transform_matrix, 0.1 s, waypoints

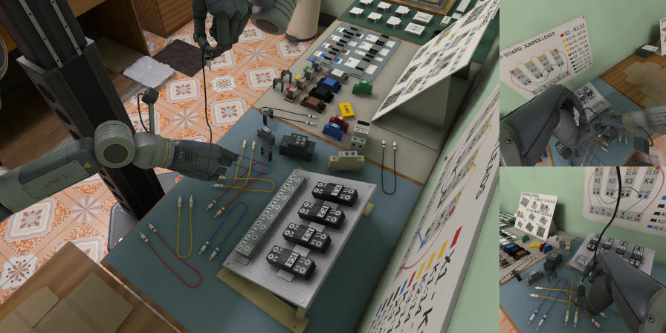R 401 14 139, -3 59 -81, 95 26 15, 10, tips 17 30 107, 17 65 108, 6 43 74, -10 40 66, -21 39 60. L 397 31 394, -9 -35 -93, -97 26 0, 0, tips 18 -39 106, 19 -50 108, 7 -45 63, -10 -43 56, -22 -42 51. Base. Camera 746 -315 734, -37 46 -80, 82 58 -5
right matrix: -0.298 0.954 -0.026 0.401 0.769 0.256 0.585 0.014 0.565 0.154 -0.810 0.139; gripper: 0.010; thumb: 0.017 0.030 0.107; index: 0.017 0.065 0.108; middle: 0.006 0.043 0.074; ring: -0.010 0.040 0.066; little: -0.021 0.039 0.060
left matrix: -0.241 -0.966 -0.091 0.397 -0.900 0.257 -0.352 0.031 0.364 -0.003 -0.931 0.394; gripper: 0.000; thumb: 0.018 -0.039 0.106; index: 0.019 -0.050 0.108; middle: 0.007 -0.045 0.063; ring: -0.010 -0.043 0.056; little: -0.022 -0.042 0.051
base: 0.000 0.000 0.000

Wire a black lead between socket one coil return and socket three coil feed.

right matrix: -0.298 0.954 -0.026 0.401 0.769 0.256 0.585 0.014 0.565 0.155 -0.810 0.140; gripper: 0.002; thumb: 0.017 0.034 0.107; index: 0.018 0.059 0.108; little: -0.021 0.039 0.058
left matrix: -0.240 -0.966 -0.091 0.397 -0.900 0.257 -0.352 0.030 0.364 -0.003 -0.931 0.394; gripper: 0.001; thumb: 0.019 -0.049 0.101; index: 0.021 -0.041 0.101; little: -0.021 -0.042 0.051
